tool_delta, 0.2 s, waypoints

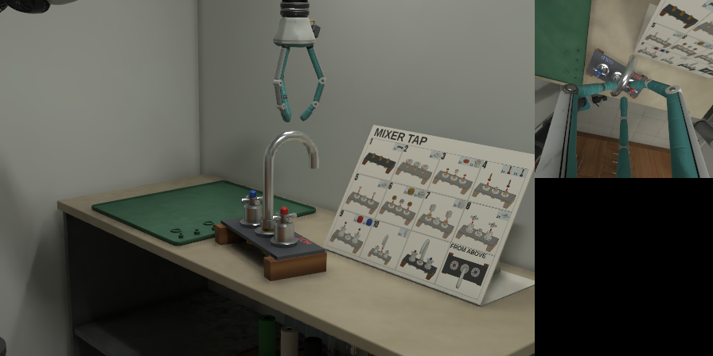R 55 266 1663, 0 100 0, 44 0 -90, 30, tips 0 -22 199, 18 11 199, -18 11 200. Base. Camera 571, 0 24 97, 100 -1 0

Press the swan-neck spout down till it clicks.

R500500490500500500501t500500500i500500500m500500500 B500500500
